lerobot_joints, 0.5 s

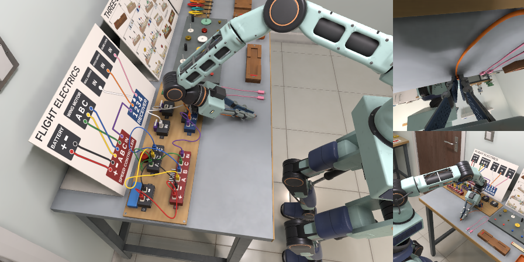R joints 27 77 34 69 -41 105 5, 391 -132 21, -83 -17 -53, 20 -98 0, 7. Torso joints 358. Base. Camera 478 473 764, 8 -57 -82, -99 -13 -1
{"j1.pos": 27.0, "j2.pos": 76.6, "j3.pos": 33.5, "j4.pos": 69.4, "j5.pos": -41.3, "j6.pos": 105.3, "j7.pos": 4.9, "grip.pos": 5, "t1.pos": 357.6, "forward.pos": 0.0, "left.pos": 0.0, "turn_left.pos": 0.0}

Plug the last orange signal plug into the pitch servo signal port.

{"j1.pos": 31.4, "j2.pos": 64.7, "j3.pos": 39.5, "j4.pos": 79.8, "j5.pos": -41.0, "j6.pos": 100.8, "j7.pos": -3.6, "grip.pos": 0, "t1.pos": 357.6, "forward.pos": 0.1, "left.pos": 0.0, "turn_left.pos": 0.0}
